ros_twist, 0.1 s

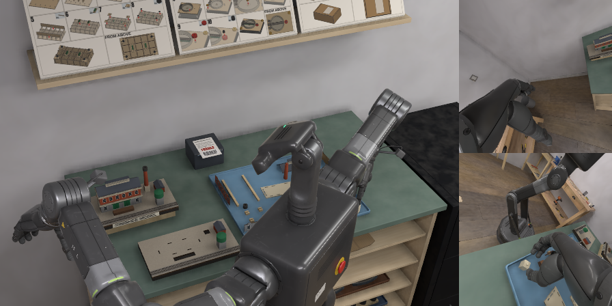R 64 -617 71, 0 0 -100, -6 100 0, 32, tips 15 24 124, 24 70 125, 6 70 125, -10 40 66, -21 39 59. L 380 394 502, 0 0 -100, -100 0 0, 96, tips 15 12 123, 21 -106 124, 4 -106 125, -13 -107 122, -28 -104 102. Base. Camera -453 952 1454, 45 -66 -60, -82 -57 1

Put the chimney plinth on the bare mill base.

right_twist: {linear: {x: -0.006, y: -0.002, z: -0.074}, angular: {x: 0.00, y: 0.00, z: 0.00}}
right_gripper: {position: 0.032}
right_thumb: {thumb_x: 0.000, thumb_y: 0.000, thumb_z: 0.000}
right_index: {index_x: 0.000, index_y: 0.000, index_z: 0.000}
right_middle: {middle_x: 0.000, middle_y: 0.000, middle_z: 0.000}
right_ring: {ring_x: 0.000, ring_y: 0.000, ring_z: 0.000}
right_little: {little_x: 0.000, little_y: 0.000, little_z: 0.000}
left_twist: {linear: {x: 0.000, y: 0.000, z: 0.000}, angular: {x: 0.00, y: 0.00, z: 0.00}}
left_gripper: {position: 0.096}
left_thumb: {thumb_x: 0.000, thumb_y: 0.000, thumb_z: 0.000}
left_index: {index_x: 0.000, index_y: 0.000, index_z: 0.000}
left_middle: {middle_x: 0.000, middle_y: 0.000, middle_z: 0.000}
left_ring: {ring_x: 0.000, ring_y: 0.000, ring_z: 0.000}
left_little: {little_x: 0.000, little_y: 0.000, little_z: 0.000}
cmd_vel: {linear: {x: 0.000, y: 0.000}, angular: {z: 0.00}}
